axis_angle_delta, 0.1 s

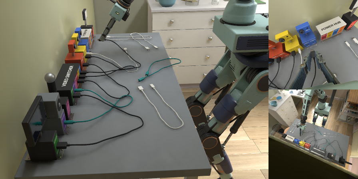R 635 -126 897, 55 -9 -83, -16 -99 0, 18. Base. Camera 516 1093 1313, -2 -86 -51, -100 3 -2

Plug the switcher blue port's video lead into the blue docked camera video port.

position: 1.6 0.8 -1.3; rotation: 0.08 0.01 1.00 6.5; gripper: 0.0
base: 0.0 0.0 0.0
